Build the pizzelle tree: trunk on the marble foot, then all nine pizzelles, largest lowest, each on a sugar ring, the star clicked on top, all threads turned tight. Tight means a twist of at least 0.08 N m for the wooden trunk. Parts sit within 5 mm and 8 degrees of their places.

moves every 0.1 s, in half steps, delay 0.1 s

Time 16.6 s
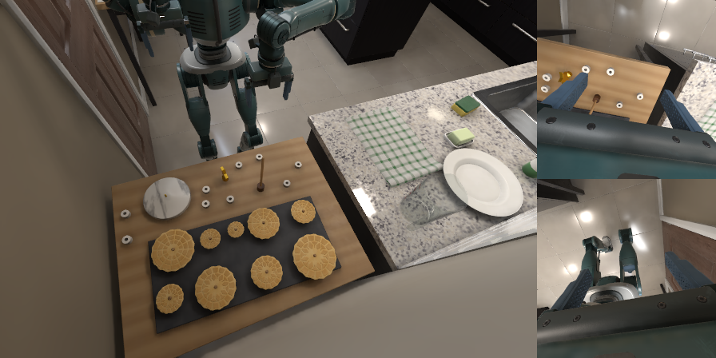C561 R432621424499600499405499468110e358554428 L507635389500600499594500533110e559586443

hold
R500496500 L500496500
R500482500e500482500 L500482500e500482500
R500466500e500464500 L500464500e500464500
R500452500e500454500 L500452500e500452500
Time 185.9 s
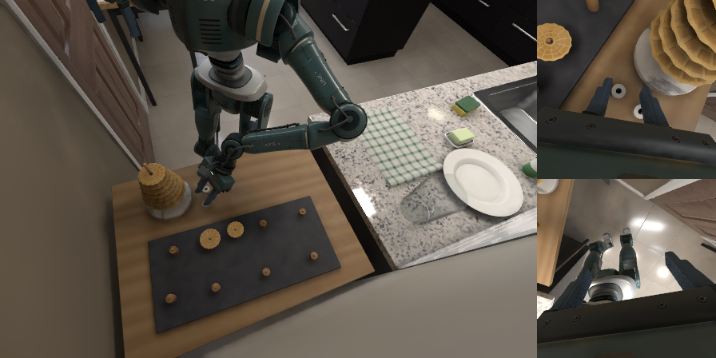C561 R404599415499600500413499549110e358533473 L457677323451578462439500579042e555610346

hold
hold
L502522502
L504540502
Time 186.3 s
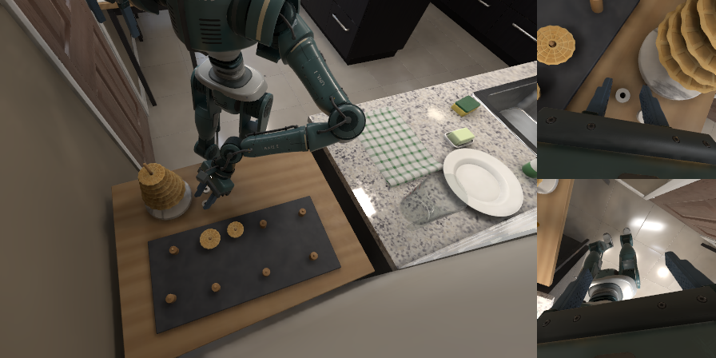C561 R404599415499600500413499549110e358533473 L457677322451579462439500579042e555610346

L504540502
L500524500500498500478
L500512500
hold
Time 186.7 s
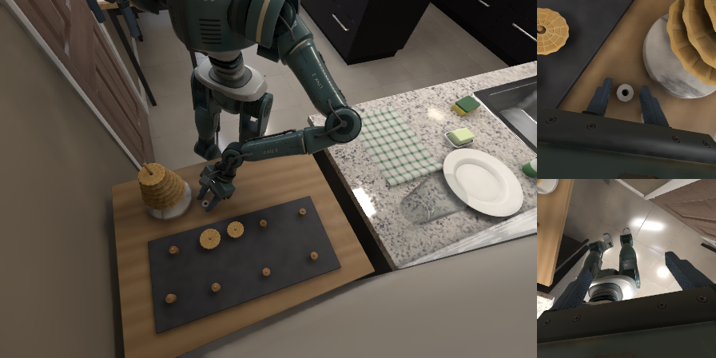C561 R404599415499600500413499549110e358533473 L458684322452579462438500579042e554613347

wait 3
L500500500
hold
hold
L498470500500504500500
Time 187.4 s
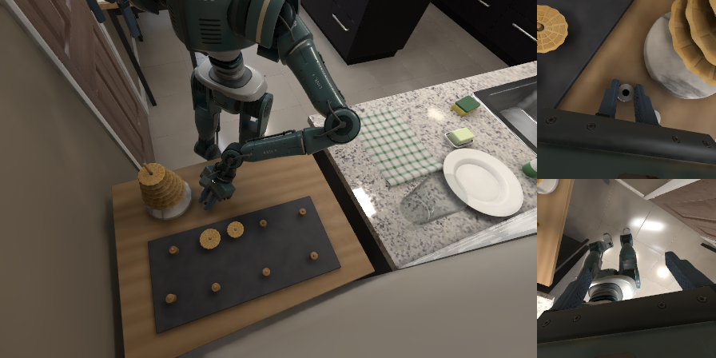C561 R404599415499600500413499549110e358533473 L458685322452579462438500578023e554613347

L496438502500506500500
L485408505500512500500
L473396509500516500500
L463390510500520500500
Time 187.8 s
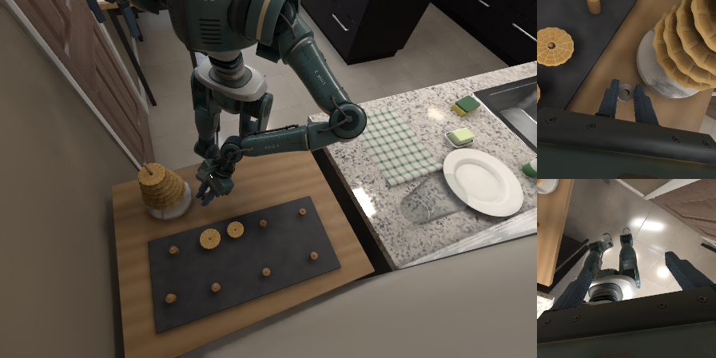C561 R404599415499600500413499549110e358533473 L456674322450579464442500581023e555608346

L456394514500520500500
L448392515500520500500
L446394517500520500500e464462472
L442396519502520502500e458460472
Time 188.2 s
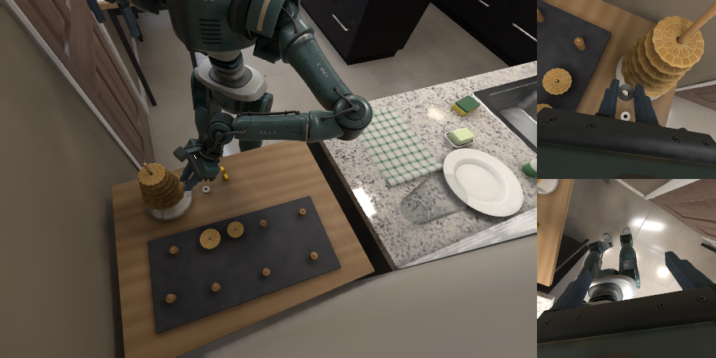C561 R404599415499600500413499549110e358533473 L448652325446579471454501589023e552600342

L444404519502518502500
L448418517500516500500
L459440512500512500500
L475466508500508500500
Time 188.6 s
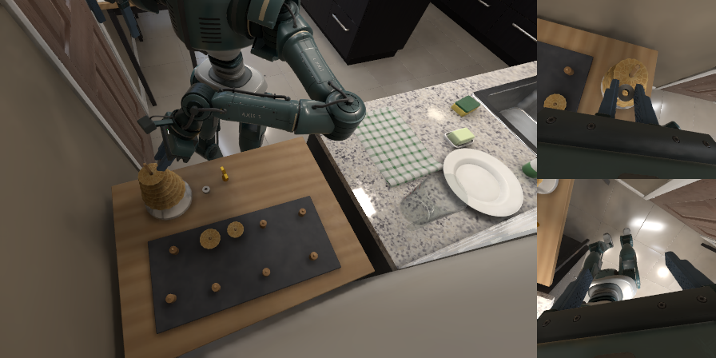C561 R404599415499600500413499549110e358532473 L437632329443579479466500594023e543593336

hold
hold
hold
hold
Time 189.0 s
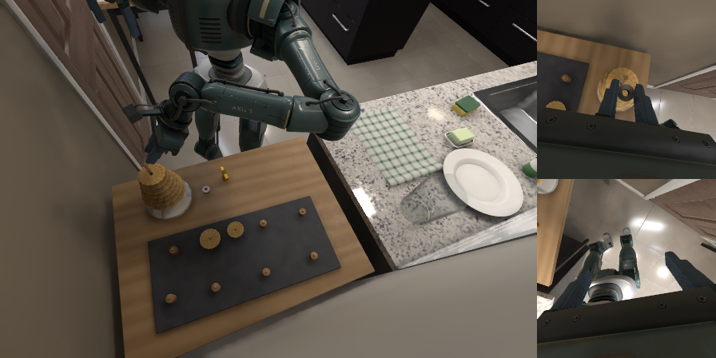C561 R404599415499600500413499549110e358532473 L434627330442579481469500595023e540591335

hold
L500502498
hold
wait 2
L482502494
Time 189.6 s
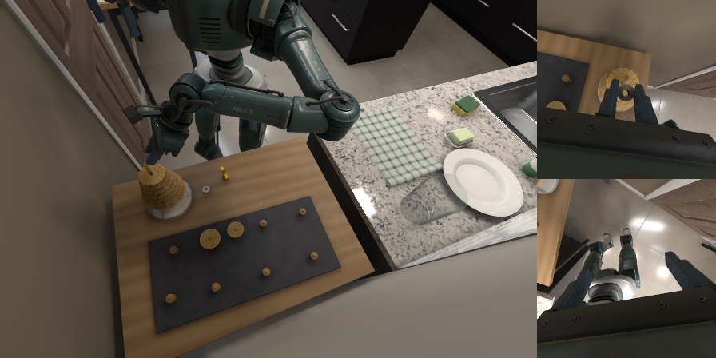C561 R404599415499600500413499549110e358532473 L434628330442579481469500595023e540591335

L467502489
L465504491
L476504494
L490514495
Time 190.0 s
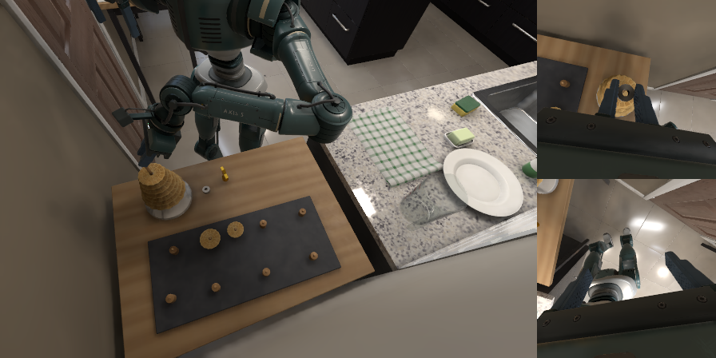C561 R404599415499600500413499549110e358532473 L429628328442579481469500595023e535592333

L498526498
L500536498
L500540500
L500542500
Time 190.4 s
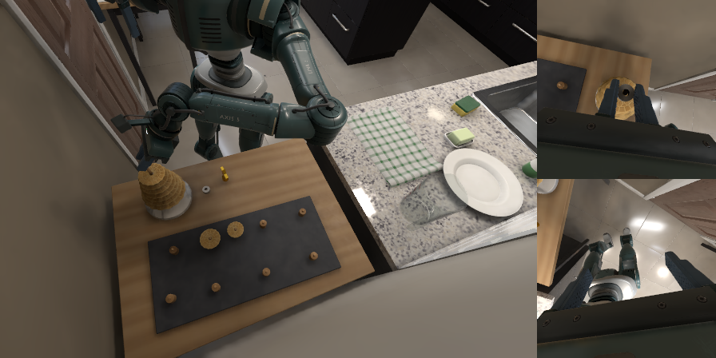C561 R404599415499600500413499549110e358532473 L427633327442579481469500595023e534594333

L500538500
L502532500
L502522500500500500511
L502512500
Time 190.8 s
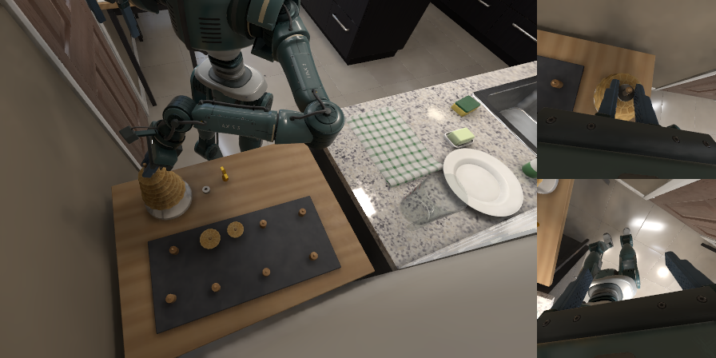C561 R404599415499600500413499549110e358532473 L427641327442579481469500595023e534598333

hold
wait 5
L498498500
hold
hold
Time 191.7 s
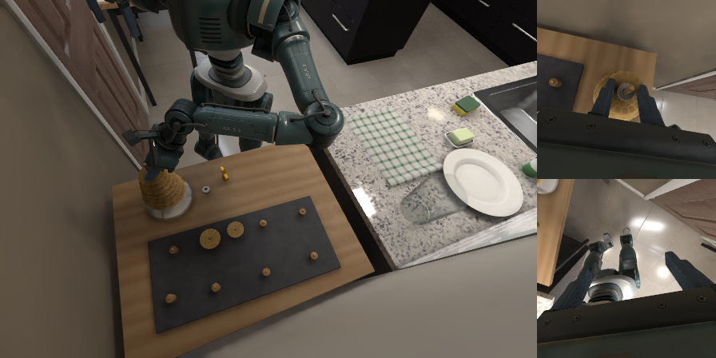C561 R404599415499600500413499549110e358532473 L427642327442579481469500595034e534598334

hold
L523490508
L545480510500498502540
L559482490498492504540
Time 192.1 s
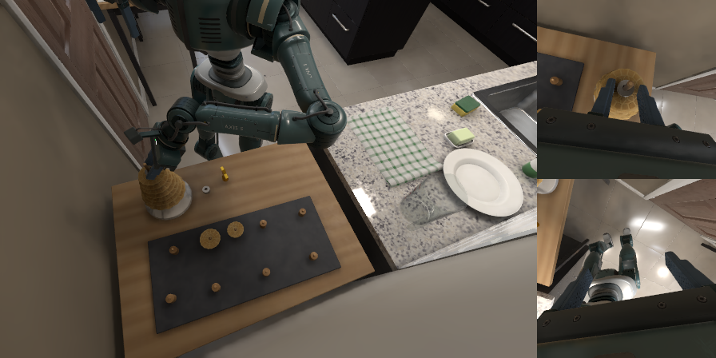C561 R404599415499600500413499549110e358532473 L430641328442579481469500595035e536598334

L564492464498486504539
L570508438495480506500
L574522425493474507500
L572538419493472509500
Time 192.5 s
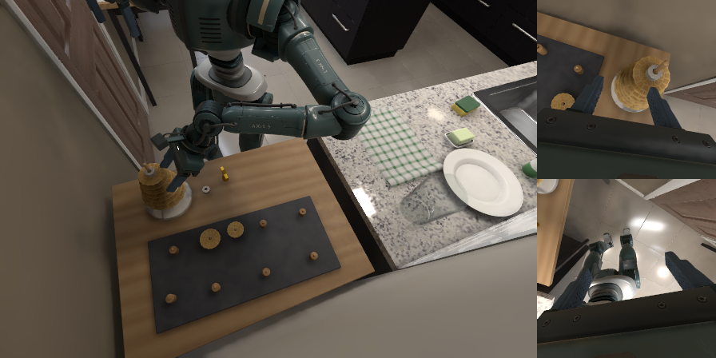C561 R404599415499600500413499549110e358532473 L444640320441576472458501591071e549596339

L568552422493472509500
L561566426493472509500
L553574429493472509500
L545582434495474508500
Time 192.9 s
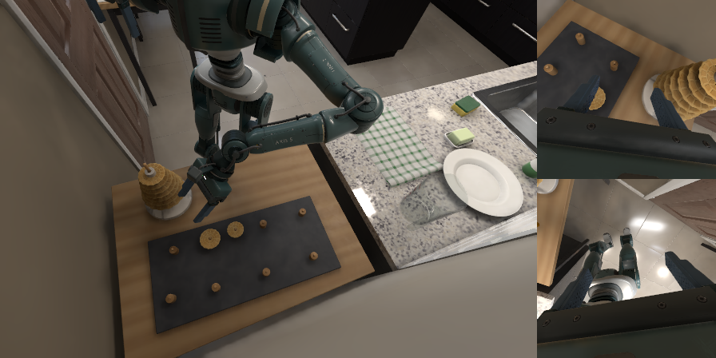C561 R404599415499600500413499549110e358532473 L457651304443570457441502580078e559599346

L540588442495474508500
L528576457495478508500
L519560470495482506500
L509534485496490504500
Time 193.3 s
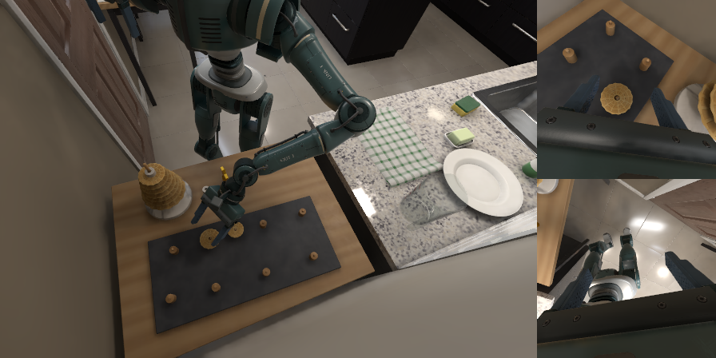C561 R404599415499600500413499549110e358532473 L464668292448565445428500569078e559606348

hold
hold
hold
L498524502
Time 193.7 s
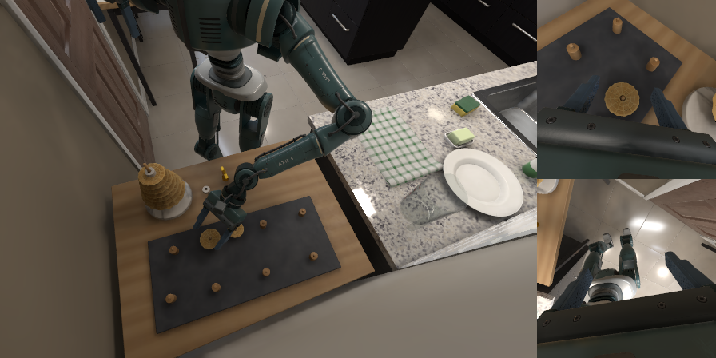C561 R404599415499600500413499549110e358532473 L465671291449564443426500567078e558609348

L500548502
L500546502
L500526500500500500477
L500510500
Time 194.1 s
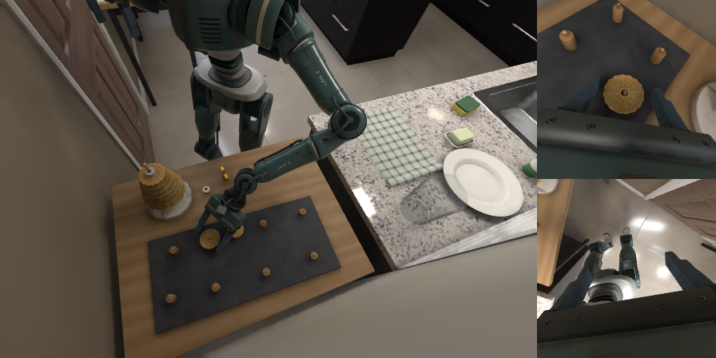C561 R404599415499600500413499549110e358532473 L465678291449564443426500567077e557612349

hold
hold
hold
L500474500500502500500
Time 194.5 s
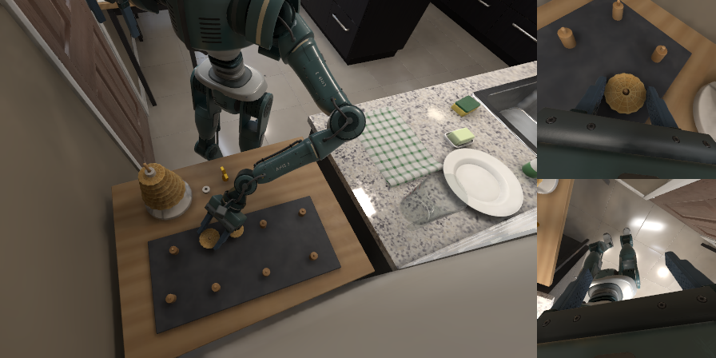C561 R404599415499600500413499549110e358532473 L465679291449564443426500567059e556613349

L498446502500504500500
L489418507500512500500
L480406516500518500500
L469398525500520500500
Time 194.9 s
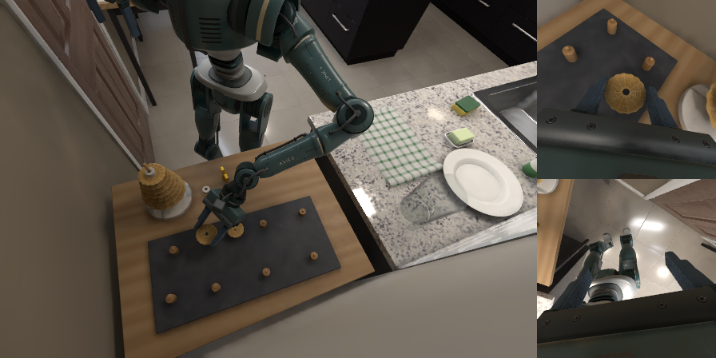C561 R404599415499600500413499549110e358532473 L463667292445564446430500571059e559608348

L462404537500520500500
L454412544500522500500
L447418547500522500500
L443424553502522500500
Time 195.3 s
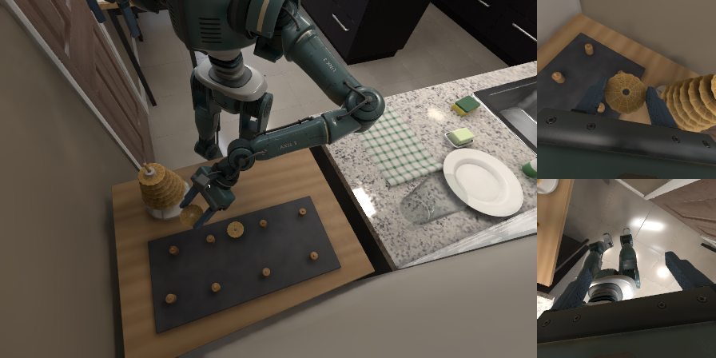C561 R404599415499600500413499549110e358532473 L455647301438564455441501581059e560599347

L438428558502522500500
L434436564500522500500e468482475
L431444566500522502500e458482472
L427456569500520500500
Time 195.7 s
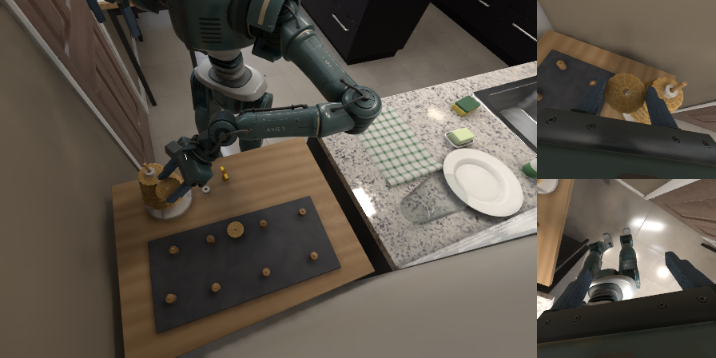C561 R404599415499600500413499549110e358532473 L443633313432565465455501589059e555595343

L427468569500520500500
L442492557500518500500
L460512540500514502500
L482516520
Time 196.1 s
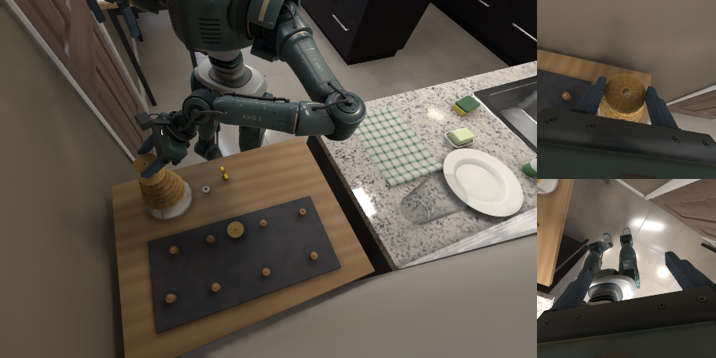C561 R404599416499600500413499549110e358532473 L430629326428565474467501594059e545594337

hold
L500500500502500500500
hold
hold
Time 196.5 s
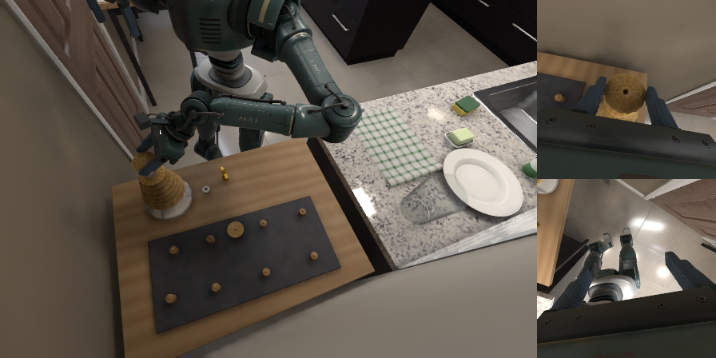C561 R404599415499600500413499549110e358532473 L428630328427564476469500595059e543595336

L494502497
L492508499
L494520499
L498530500
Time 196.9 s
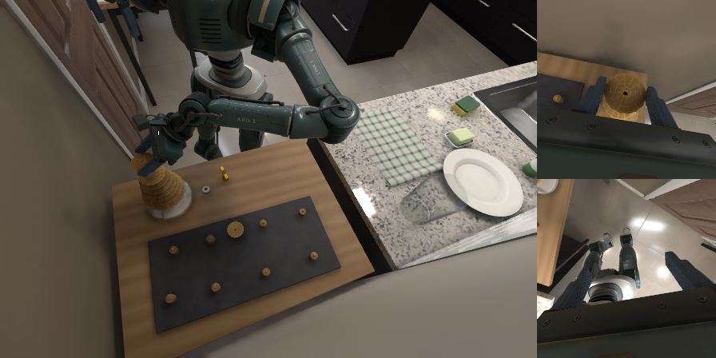C561 R404599415499600500413499549110e358533473 L427631327427564476469500595059e542595336

L500540500
L500544500
L500536500
L500524500498500500513
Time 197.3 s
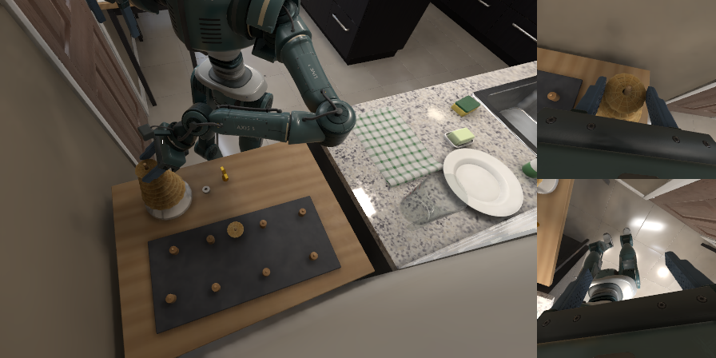C561 R404599415499600500413499549110e358533473 L427639327427564476469500595059e542599336

hold
hold
hold
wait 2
L508482503500500498500
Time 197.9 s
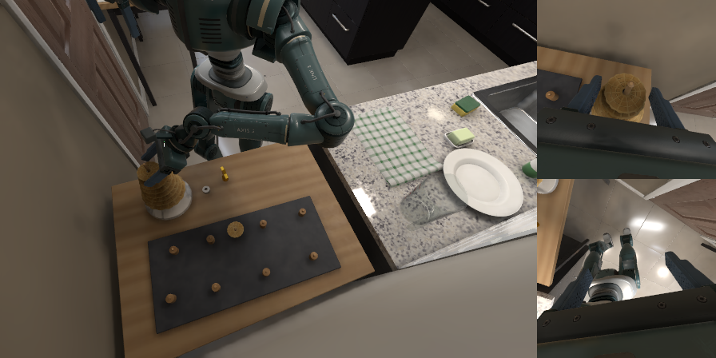C561 R404599415499600500413499549110e358533473 L427641327427564476469500595072e542601336

L522468506502500496470
L553476515505500490500
L584502524506500484500
L594538529506500480500
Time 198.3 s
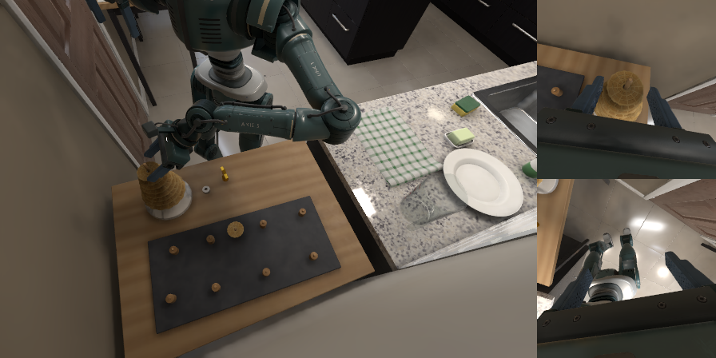C561 R404599415499600500413499549110e358533473 L432637329430567477469500595062e546597338

L588570527508500477500
L570596521508500475500
L553608515508500477500
L537616510508500477500
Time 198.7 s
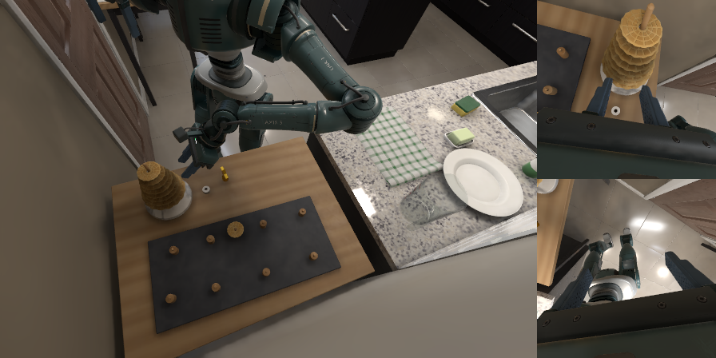C561 R404599416499600500413499549110e358533473 L450649334441578480469500595042e557596344

L527616509508500477500
L516600506506500480500
L508576503504500484500
L502542500
